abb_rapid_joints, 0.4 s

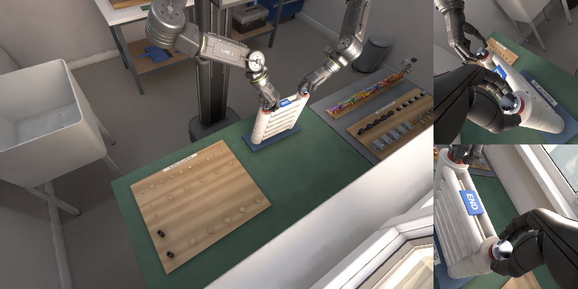R joints 81 44 -112 110 38 -43 63, 495 -106 1031, -1 -1 -100, 87 50 -2, 31, tips 12 17 105, 20 61 105, 5 61 106, -8 35 48, -18 35 43. L joints 80 36 -108 82 123 -47 -71, 506 96 1032, 0 1 -100, 13 99 1, 31, tips 13 -18 104, 20 -63 106, 4 -62 106, -9 -35 47, -18 -35 42. Torso joints 928. Base. Camera 884 -584 1642, -46 29 -84, 51 86 2
T_ROB_R: MoveAbsJ [80.8,43.6,-112.4,109.9,37.6,-43.0,62.5], vmax, fine, tool0;
T_ROB_R: g_MoveTo 31.5;
T_ROB_R: Set_thumb [11.7,17.0,104.7];
T_ROB_R: Set_index [19.8,61.0,105.4];
T_ROB_R: Set_middle [5.1,61.0,105.7];
T_ROB_R: Set_ring [-8.1,34.8,47.6];
T_ROB_R: Set_little [-18.4,35.3,42.9];
T_ROB_L: MoveAbsJ [80.2,35.6,-107.8,81.6,122.7,-46.8,-70.8], vmax, fine, tool0;
T_ROB_L: g_MoveTo 31.4;
T_ROB_L: Set_thumb [13.0,-18.5,104.3];
T_ROB_L: Set_index [20.2,-63.0,105.5];
T_ROB_L: Set_middle [4.4,-62.1,105.6];
T_ROB_L: Set_ring [-8.6,-34.7,47.4];
T_ROB_L: Set_little [-18.3,-34.7,42.5];
Set_torso [927.5];
Set_base [0.0,0.0,0.0];

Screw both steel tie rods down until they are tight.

T_ROB_R: MoveAbsJ [95.5,38.5,-131.9,102.3,71.5,-15.4,19.1], vmax, fine, tool0;
T_ROB_R: g_MoveTo 34.6;
T_ROB_R: Set_thumb [11.9,15.0,104.7];
T_ROB_R: Set_index [19.8,62.3,105.4];
T_ROB_R: Set_middle [5.1,62.8,105.7];
T_ROB_R: Set_ring [-8.1,33.8,52.5];
T_ROB_R: Set_little [-18.2,32.9,47.3];
T_ROB_L: MoveAbsJ [90.1,38.0,-123.7,94.7,108.2,-21.2,-30.2], vmax, fine, tool0;
T_ROB_L: g_MoveTo 33.8;
T_ROB_L: Set_thumb [13.0,-15.9,104.3];
T_ROB_L: Set_middle [5.4,-63.2,105.6];
T_ROB_L: Set_ring [-8.6,-33.6,52.2];
T_ROB_L: Set_little [-18.3,-33.7,46.5];
Set_torso [928.9];
Set_base [-0.1,0.0,0.0];
